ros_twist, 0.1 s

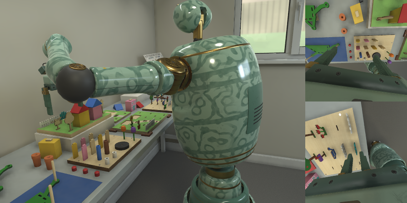R 461 -373 67, 0 1 -100, -97 -26 0, 22. L 404 439 207, 0 0 -100, 0 -100 0, 110. Base. Camera -338 862 420, 61 -75 -25, -79 -62 -5

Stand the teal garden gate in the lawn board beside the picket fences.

right_twist: {linear: {x: 0.005, y: -0.001, z: -0.091}, angular: {x: 0.00, y: 0.00, z: 0.00}}
right_gripper: {position: 0.022}
left_twist: {linear: {x: 0.000, y: 0.000, z: 0.000}, angular: {x: 0.00, y: 0.00, z: 0.00}}
left_gripper: {position: 0.110}
cmd_vel: {linear: {x: 0.000, y: 0.000}, angular: {z: 0.00}}
